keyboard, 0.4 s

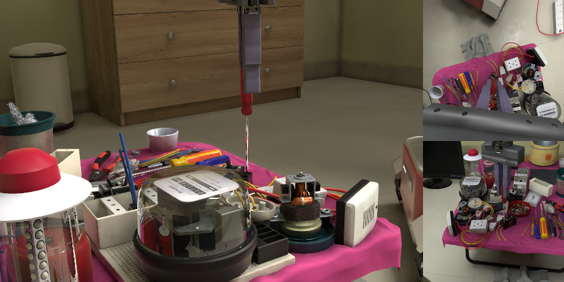R 55 132 777, 1 100 0, 12 0 -99, 15. Camera 307, -1 27 96, 100 3 0

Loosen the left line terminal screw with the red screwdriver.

> d1 f6 x9
